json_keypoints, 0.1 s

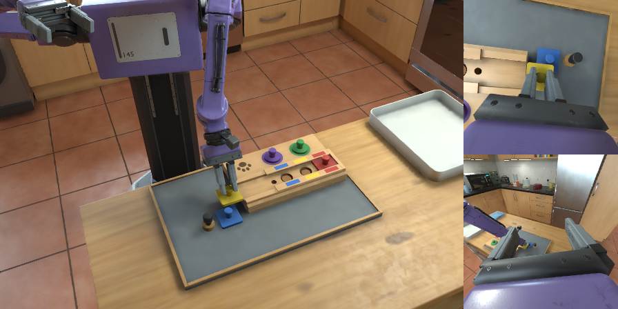R 435 -124 480, 74 66 -15, 67 -72 18, 94. L 579 192 76, 50 10 -86, 21 -98 0, 20. Camera 1353 145 901, -74 6 -67, 12 99 -4
{"right": {"points": [346.1, -203.0, 497.9, 396.6, -83.4, 469.4, 473.3, -165.2, 490.4]}, "left": {"points": [518.6, 179.8, 178.8, 582.7, 172.6, 75.6, 574.4, 212.1, 75.5]}}

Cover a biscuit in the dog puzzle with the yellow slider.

{"right": {"points": [345.8, -202.7, 498.0, 396.4, -83.2, 469.5, 473.0, -165.0, 490.5]}, "left": {"points": [512.7, 198.3, 177.6, 576.2, 193.8, 74.4, 569.1, 227.6, 74.4]}}
